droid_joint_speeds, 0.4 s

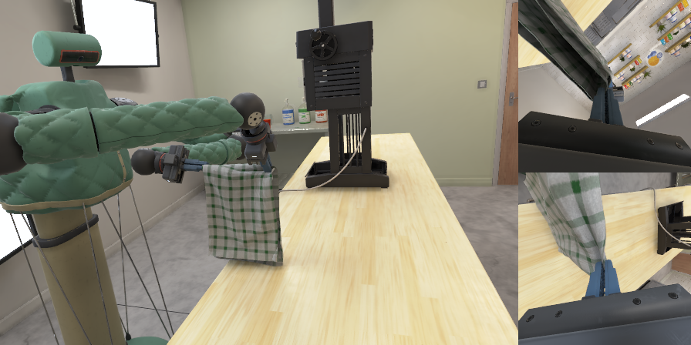R joints 95 50 -94 95 -62 64 -139, 845 -191 1257, 3 57 -82, 3 82 57, 4. L joints 70 11 -89 124 -16 -110 29, 644 -179 1262, 99 -5 -9, 10 58 81, 3. Torso joints 861. Camera 1092 -1110 1499, -28 93 -26, 96 26 -10

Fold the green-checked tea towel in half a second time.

[0.00, -0.03, 0.00, -0.06, 0.01, 0.01, -0.02, 1.00, 0.02, 0.02, 0.00, -0.03, 0.03, 0.04, 0.02, 1.00, 0.000]
